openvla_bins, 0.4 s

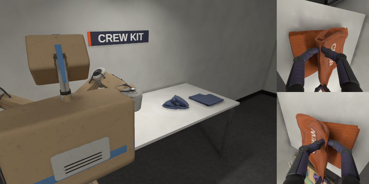R -407 265 1139, -30 63 72, 48 75 -45, 1, tips 0 -1 144, 0 17 145. L -571 306 1034, -30 62 72, -49 -75 45, 2, tips 0 1 145, 0 -17 145. Base. Camera 1633, 1 -93 -37

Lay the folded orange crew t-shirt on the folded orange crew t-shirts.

139 153 121 120 130 124 0 128 128 128 128 128 128 139 153 121 120 130 122 0 128 128 128 128 128 128 128 128 128
